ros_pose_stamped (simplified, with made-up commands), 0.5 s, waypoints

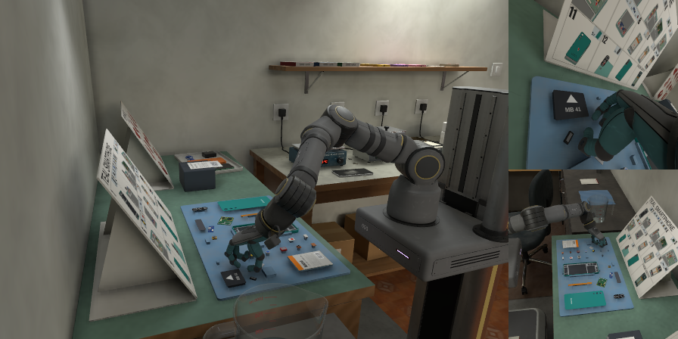R 586 90 8, -1 0 -100, 66 -75 0, 9, tips 14 24 90, 14 54 92, 5 37 62. Base. Camera 804 749 452, -32 -90 -30, -94 33 1
pose: {position: {x: 0.5865, y: 0.0899, z: 0.0081}, orientation: {x: 0.936, y: 0.352, z: -0.003, w: 0.001}}
gripper: {position: 0.0086}
thumb: {thumb_x: 0.0145, thumb_y: 0.0243, thumb_z: 0.0902}
index: {index_x: 0.0145, index_y: 0.0545, index_z: 0.0919}
middle: {middle_x: 0.0051, middle_y: 0.0367, middle_z: 0.0623}
base: {forward: 0.0000, left: 0.0000, turn_left: 0.000}

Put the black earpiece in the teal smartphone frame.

pose: {position: {x: 0.5864, y: 0.0902, z: 0.0058}, orientation: {x: 0.935, y: 0.354, z: -0.002, w: 0.000}}
gripper: {position: 0.0089}
thumb: {thumb_x: 0.0145, thumb_y: 0.0241, thumb_z: 0.0903}
index: {index_x: 0.0142, index_y: 0.0546, index_z: 0.0919}
middle: {middle_x: 0.0051, middle_y: 0.0367, middle_z: 0.0624}
base: {forward: 0.0003, left: -0.0002, turn_left: 0.001}
